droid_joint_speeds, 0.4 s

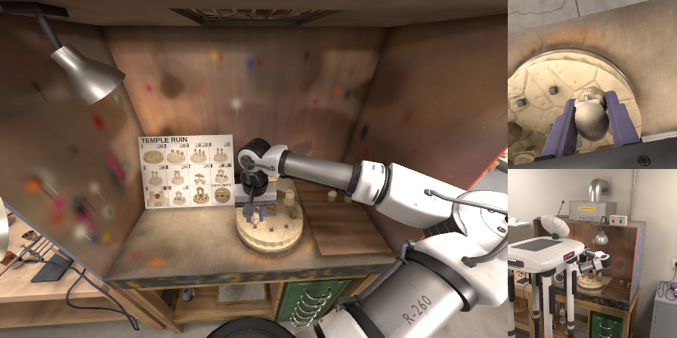R joints 72 109 -78 130 -67 87 57, 589 -19 1002, -1 0 -100, -3 100 0, 30. Torso joints 626. Base. Head -2 36. Camera 257 -3 1433, 80 -3 -59, -4 -100 0

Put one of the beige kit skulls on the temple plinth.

[-0.04, -0.06, -0.14, 0.00, -0.16, -0.07, -0.07, 1.00, 0.000, 0.000, 0.000, 0.000, 0.00, 0.00]
